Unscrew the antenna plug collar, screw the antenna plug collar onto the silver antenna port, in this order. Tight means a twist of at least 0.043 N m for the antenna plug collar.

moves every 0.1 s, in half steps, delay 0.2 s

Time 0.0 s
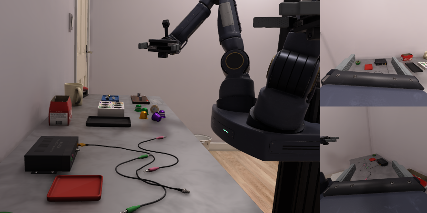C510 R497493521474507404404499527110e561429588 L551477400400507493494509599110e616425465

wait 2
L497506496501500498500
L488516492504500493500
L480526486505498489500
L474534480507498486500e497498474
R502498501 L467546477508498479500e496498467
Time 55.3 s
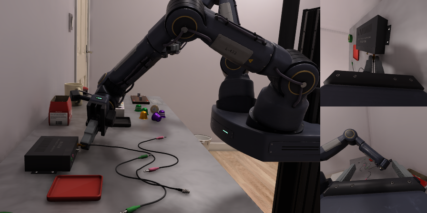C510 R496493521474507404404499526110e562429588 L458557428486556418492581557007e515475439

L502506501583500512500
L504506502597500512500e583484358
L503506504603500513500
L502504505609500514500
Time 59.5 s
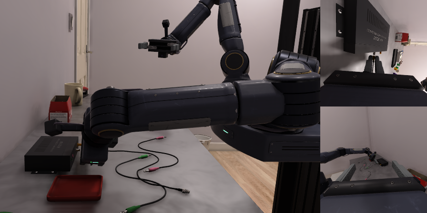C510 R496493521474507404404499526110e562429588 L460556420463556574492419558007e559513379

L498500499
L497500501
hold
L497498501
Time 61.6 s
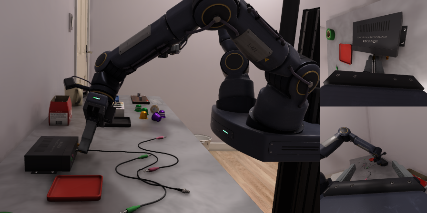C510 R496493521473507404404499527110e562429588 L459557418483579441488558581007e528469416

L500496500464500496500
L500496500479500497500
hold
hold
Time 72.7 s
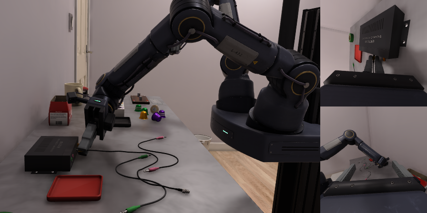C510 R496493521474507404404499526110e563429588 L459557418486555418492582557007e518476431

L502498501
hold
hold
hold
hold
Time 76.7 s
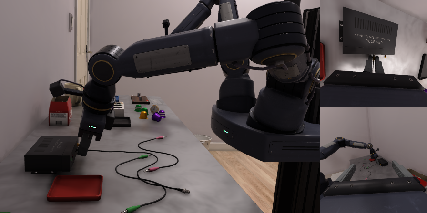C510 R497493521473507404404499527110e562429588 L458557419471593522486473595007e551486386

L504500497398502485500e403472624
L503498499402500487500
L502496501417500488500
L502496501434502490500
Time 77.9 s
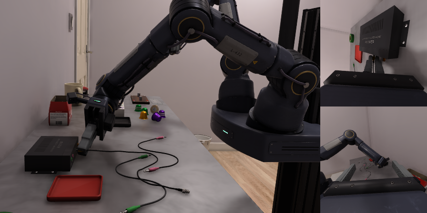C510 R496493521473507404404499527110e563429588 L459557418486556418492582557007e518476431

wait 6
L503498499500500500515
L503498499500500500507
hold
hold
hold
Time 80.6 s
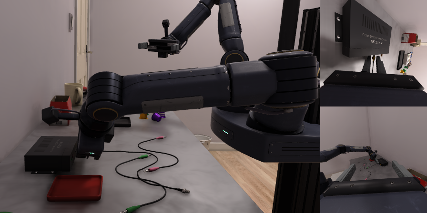C510 R496492521474507404404499526110e562429588 L458557420464563569491425565014e556505380

hold
L502500501
hold
hold
L502498501500500500486
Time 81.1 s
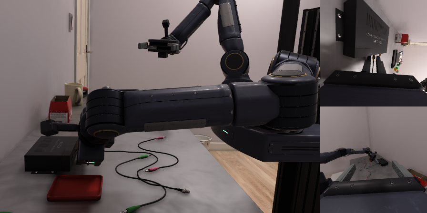C510 R496493521474507404404499526110e562429588 L458557420463556574492419557014e558514380

hold
hold
hold
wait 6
L502500501487500498500
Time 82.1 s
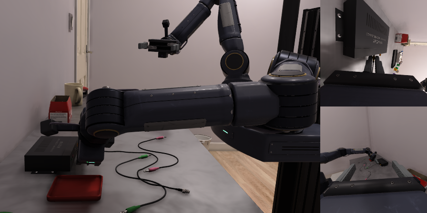C510 R496493521473507404404499527110e562429588 L458557420464556574492419558008e558514380

L502500501466500497500
L502502501442500491500
L502504501419500487500
L502504501404500486500
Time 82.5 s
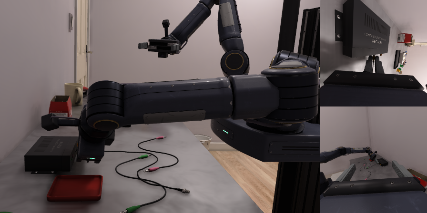C510 R497492521474507404404499526110e562429588 L458557420465569563490430570007e556502380

L503504499398502485500
L503504499398502485500
L504502497399502483500e407440619
L504500497399500483500
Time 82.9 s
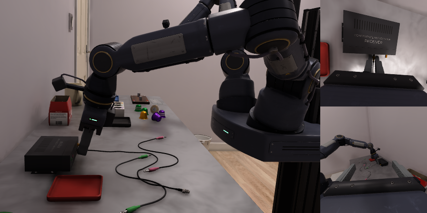C510 R497493521473507404404499527110e562429588 L458557419473596509486486598007e546478392

L503500499404500486500
L503498499417502488500
L502498501437502491500
L502498501461500494500
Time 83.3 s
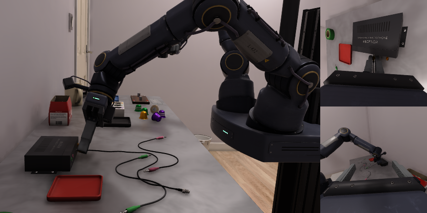C510 R496493521474507404404499527110e562429588 L459557418484573434489565575007e522472424

L502498501484500496500
hold
hold
hold
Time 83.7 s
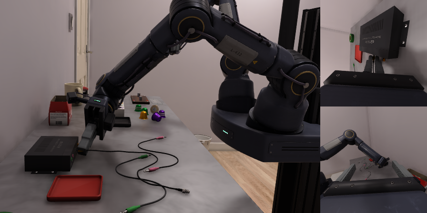C510 R496493521474507404404499527110e563429588 L459557418486555418492582557007e518475431

L501498503500500500514
L501498503500500500507
hold
hold
L502502501513500502500
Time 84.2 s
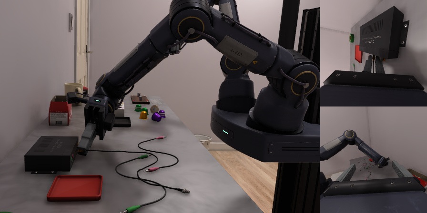C510 R496493521474507404404499527110e563429588 L458557418486556418492582557017e518476431

L502504501533500505500
L505502498558500509500e550470418
L504502500581500511500
L504502502597500512500
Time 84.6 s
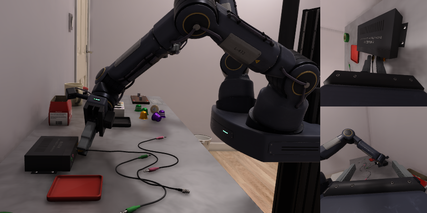C510 R496493521474507404404499526110e562429588 L458557419484573433489566574014e523471422

L502502505606500515500e599520368
L500500504608500516500
L498498504608500516500
L498496504607498517500
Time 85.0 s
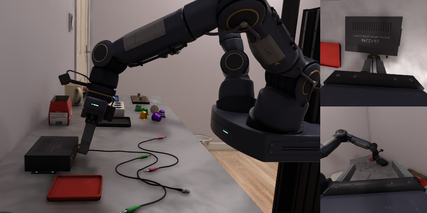C510 R497493521474507404404499526110e562429588 L459558419477597489486508599014e538471402

L498494504601498517500
L502494501587500514500
L502496501568500511500
L501498503545500509500
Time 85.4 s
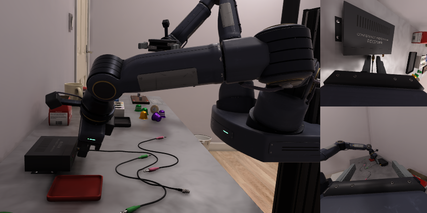C510 R496492521474507404404499526110e562429588 L458557420466575556488437577014e554495382

L501500503522500504500
hold
hold
hold
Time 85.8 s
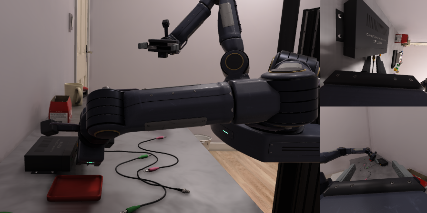C510 R496493521474507404404499526110e562429588 L458557420463556574492418557014e558512380

L502498501500500500486
hold
hold
hold
hold
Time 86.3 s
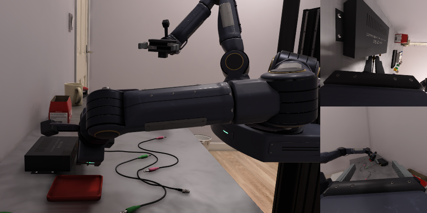C510 R496493521474507404404499527110e562429588 L458557420463556574492418557008e557512380

hold
L502500501487500498500
L502500501467500495500
L502502501440500490500
L503502499417500488500
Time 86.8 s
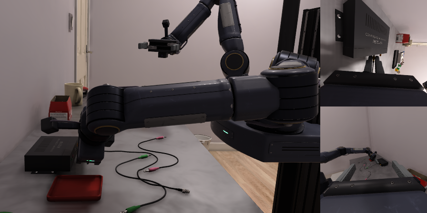C510 R496492521474507404404499527110e562429588 L458557420464561571491422562008e557511380

L503502499404502486500e446354560
L503502499399502483500
L504502497396502484500
L504500497396502484500e408438622
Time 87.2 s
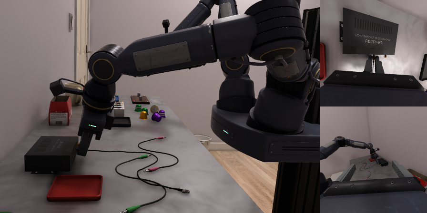C510 R497493521473507404404499527110e562429588 L458557419471594520486476596007e550484387

L504498497398502485500
L503498499404500486500
L503496499419500489500
L502496501436500490500
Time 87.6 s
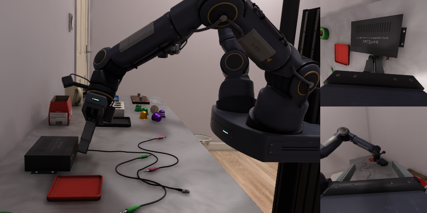C510 R496493521473507404404500527110e562429588 L458557418482583447488551585007e531468413

L502496501459500493500
hold
L503496504496502500500
hold
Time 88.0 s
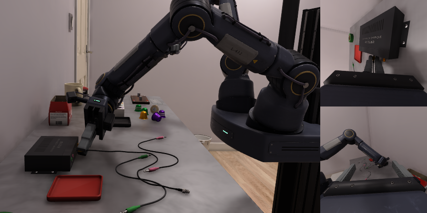C510 R496493521474507404404499526110e563429588 L458557418486556418492582557007e518475431

L503496504500500500500
hold
hold
L502498501
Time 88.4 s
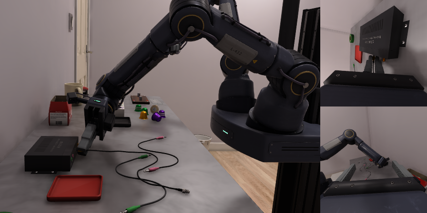C510 R496492521473507404404499527110e563429588 L458557418486556418492582557007e518475432

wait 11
L503498499500500500514
L503498499500500500507
hold
hold
L502502501
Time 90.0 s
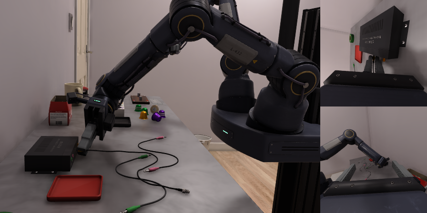C510 R496493521474507404404499527110e562429588 L458557418486556418492582557014e518475432

hold
L502498501502500501500
L502498501521500503500
L501500503544500506500
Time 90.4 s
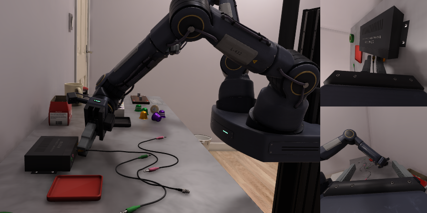C510 R496493521474507404404499527110e562429588 L458557418486555418492582557014e518475432

L504502502569500510500
L503502504589500513500
L503500504602500515500
L500500504608500516500e598532365
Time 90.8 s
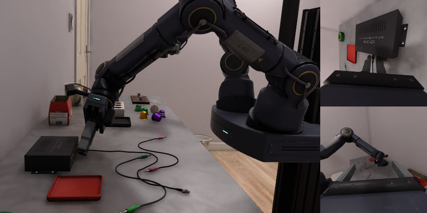C510 R496493521474507404404499526110e562429588 L459557419483576437489562578014e525470421

L497498505610500517500
L498496504608500516500
L499494502604500516500
L499494502595500516500
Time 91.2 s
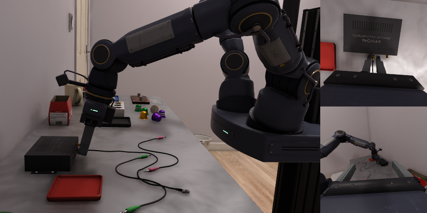C510 R497492521474507404404499526110e562429588 L459558420474596506486490598014e544475394

L499496502581498513500e537646462
L502496501562498510500e523632485
L504498502537500507500
hold
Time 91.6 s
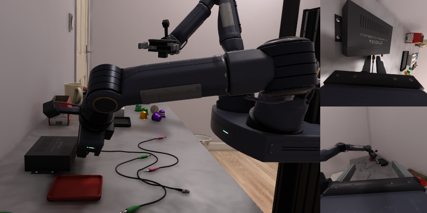C510 R496493521474507404404499526110e563429588 L458557420465568564489429570014e556503380

hold
hold
L501498503500500500486
hold
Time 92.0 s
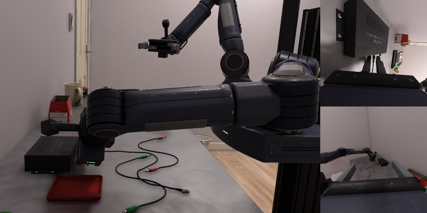C510 R496493521474507404404499526110e563429588 L458557420463556574492419557014e558514380

hold
L502500501
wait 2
L502498501496500498500
L502500501479500497500
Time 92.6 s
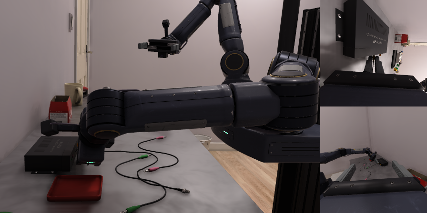C510 R496493521474507404404499527110e563429588 L458557420463556574492418557007e558514380

L502500501458500495500
L502502501431502490500
L502504501411502485500
L503504499399502483500
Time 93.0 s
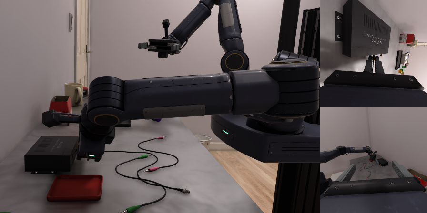C510 R497492521474507404404499527110e563429588 L458557420464568564490429570007e557506380

L503504499398502485500
L503502499396502484500e410412614
L503502499396500484500
L503500499402500485500
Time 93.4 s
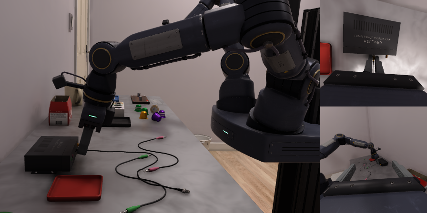C510 R496493521473507404404499527110e562429588 L458557419474596503486493599007e544476394

L503498499409502486500
L503498499427502490500
L502498501444500492500e452540570
L502498501469500496500
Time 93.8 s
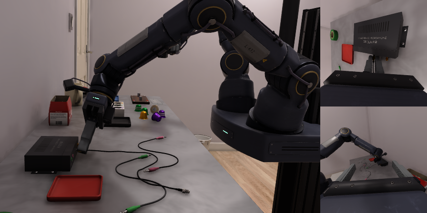C510 R496493521474507404404499527110e562429588 L458557418484575435489564576007e524471421

hold
hold
hold
L501498503500500500515
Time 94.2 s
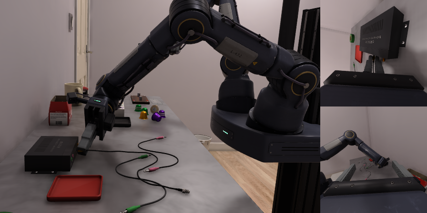C510 R496493521474507404404499526110e563429587 L458557418486555418492582556007e518476430

L501498503500500500507
hold
hold
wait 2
L503500499503500499500
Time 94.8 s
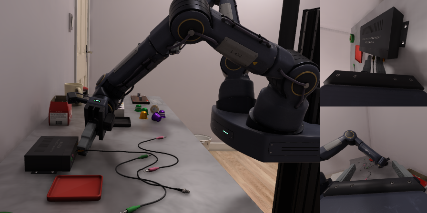C510 R496493521473507404404499527110e563429588 L458557418486555418492582556018e518476431

L503500499521500502500
L503502499544500506500
L504502500569500510500
L504504502589500513500
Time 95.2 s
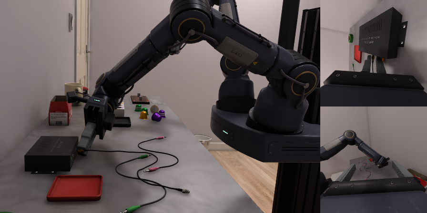C510 R496493521474507404404499526110e563429588 L458557419486560421492579561014e519475428

L501502503602500515500
L500500504606500515500e598534370
L499498506608500516500
L500496504610498517500
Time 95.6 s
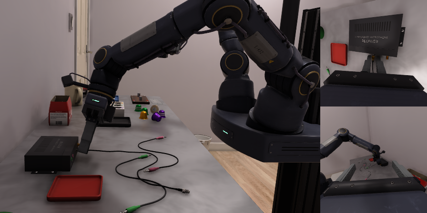C510 R497493521474507404404499526110e563429588 L459558419479593469487528595014e535470406

L498496504603498517500
L499496502597500517500
L500496500579500512500
L502496501560500510500
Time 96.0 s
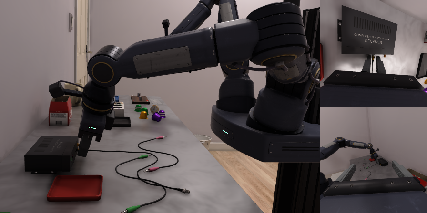C510 R496493521474507404404499526110e562429588 L458557420468585541487453587014e552490384

L503498504535500506500
hold
hold
hold
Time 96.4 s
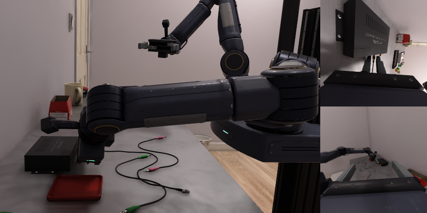C510 R496493521474507404404499526110e562429588 L458557420463557573491419558014e558512380

L501498503500500500486
hold
L502498501
hold
hold
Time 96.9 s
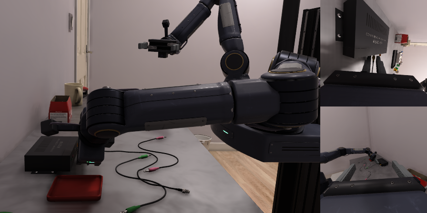C510 R496493521474507404404499526110e562429588 L458557420463556574491419557009e558512380

hold
L502498501497500501500
L502500501479500497500
L502500501456500494500
L502502501431502490500
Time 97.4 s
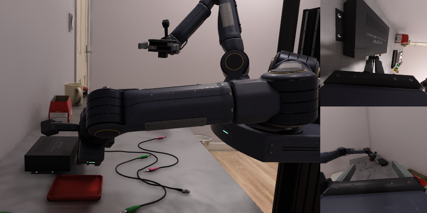C510 R496493521473507404404499527110e562429588 L458557420463556574492419558007e558512380

L502502501413502486500
L502504501401500484500e438358572
L503502499398502485500
L503502499399502483500
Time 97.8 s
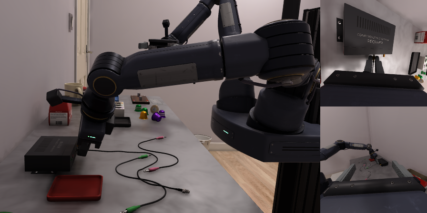C510 R497492521473507404404499527110e562429588 L458557419469587538487456589007e552489384

L503500499399500483500
L503500499402502487500
L503498499411502487500e415524614
L502496501426500488500
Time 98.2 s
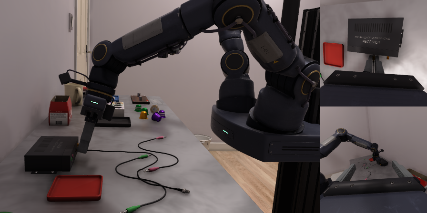C510 R496493521473507404404499527110e562429588 L458557419480591464486533593007e533469409

L502496501444500492500
L501496503469502496500
hold
L501498503
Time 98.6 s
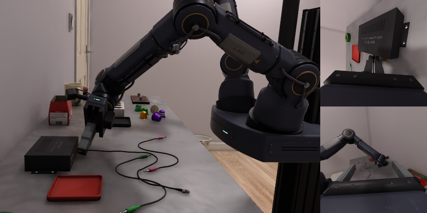C510 R496493521474507404404499526110e563429588 L458557418486559421491579560007e519474430

hold
L502498501
L502498501
hold
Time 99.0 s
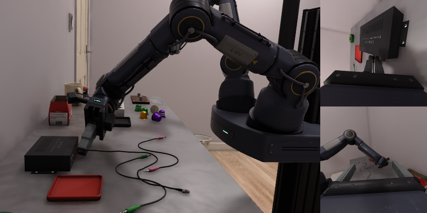C510 R496493521473507404404499527110e563429588 L458557418486555418492582557007e518475431

hold
L502498501500500500515
L502498501500500500507
hold
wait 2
